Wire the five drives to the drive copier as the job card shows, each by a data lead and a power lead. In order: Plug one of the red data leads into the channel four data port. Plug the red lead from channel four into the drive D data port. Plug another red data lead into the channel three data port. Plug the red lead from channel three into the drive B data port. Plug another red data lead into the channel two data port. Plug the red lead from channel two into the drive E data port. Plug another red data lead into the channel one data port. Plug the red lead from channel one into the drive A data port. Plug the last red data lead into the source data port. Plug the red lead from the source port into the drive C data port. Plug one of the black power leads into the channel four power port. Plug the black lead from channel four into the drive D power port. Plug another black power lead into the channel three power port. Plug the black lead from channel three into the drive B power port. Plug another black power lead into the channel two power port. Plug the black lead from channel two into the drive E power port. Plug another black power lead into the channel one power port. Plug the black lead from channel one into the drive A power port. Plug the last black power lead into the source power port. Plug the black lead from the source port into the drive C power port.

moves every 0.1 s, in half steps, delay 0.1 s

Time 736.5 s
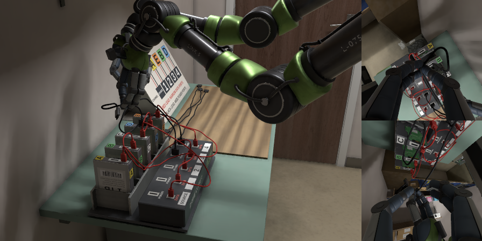C526 R465598505516570430598494517032t500475645i512524646m488524647e555558516 L466601480480594472437509577000t500507646i512494647m488496647e550574428

R465518447 L500496500508484491500
R481512465
R493504479
hold
hold
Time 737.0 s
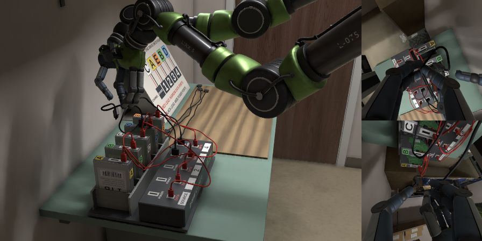C526 R459601497515569429599492514032t500475645i512524646m488524647e551554513 L466600481486596474431509572000t500507646i512494647m488496647e548572428

hold
hold
hold
R504496496 L501498496
L501498493
R506496494
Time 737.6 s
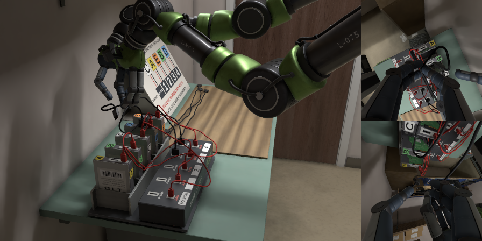C526 R459601497515569429599493513032t500475645i512524646m488524647e551554513 L466600481486596474431509572000t500507646i512494647m488496647e548572428

hold
hold
hold
Rt500503500i500497500m500504500
Rm500507501
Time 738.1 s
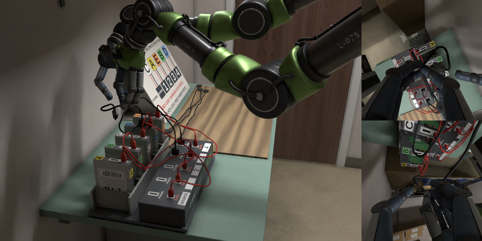C526 R459601496515569429599493513031t500475645i512524646m488525647e551554513 L466600480486596474431509572000t500507646i512494647m488496647e548572428

Rm500507501
Rm500507501
Rm500507501
Rm500507500
Rm500507500
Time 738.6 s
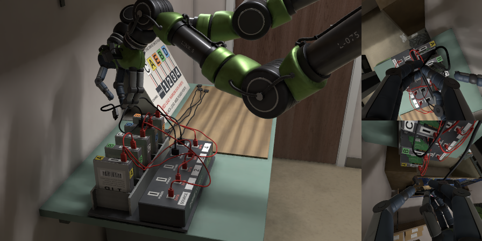C526 R459601496515569429599493513033t500478645i512521646m488534648e551554513 L466600480486596474431509572000t500507646i512494647m488496647e548572428

Rm500507500
Rm500507500
Rm500507500
Rm500507500
Rm500507499
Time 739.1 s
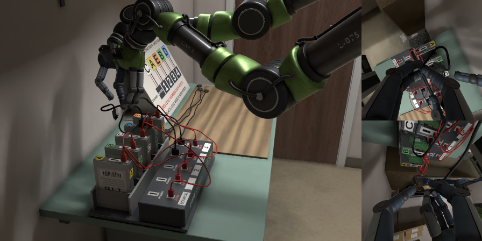C526 R459601496515569429599493513038t500478645i512521646m488545648e551554513 L466600480486596474431509572000t500507646i512494647m488496647e548572428

Rm500507499
Rm500507499
R504498499499500499500m500507499 L504498499
R503502500497502497500m500507499 L510498501
R501504501m500507499 L514498505
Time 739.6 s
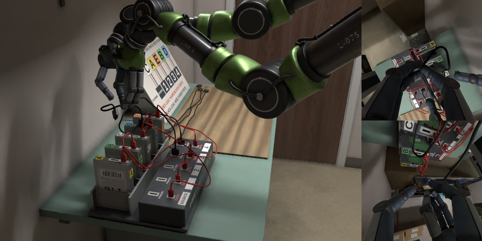C526 R459601496515569429599492513043t500478645i512521646m488555647e551554513 L466600480486596474431509572000t500507646i512494647m488496647e548572428

R501506501494502497500m500507498 L516498507
R501506501494502497500m500506499 L517498505
R501506501494502497500 L517498505
R503508497496502499500 L514498505
R504508493m500503500
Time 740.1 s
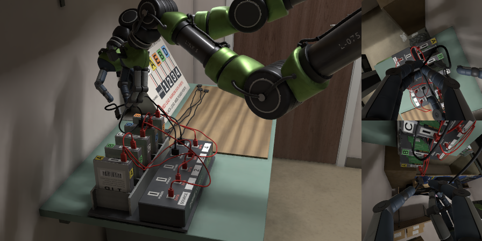C526 R458603497516566426599490512047t500478645i512521646m488564645e549549515 L469600482486596474431509572000t500507646i512494647m488496647e550573429

R507510487
R510510484m500503500 L504498499
R510510484m500503500
R510510484
R510508484m500503500
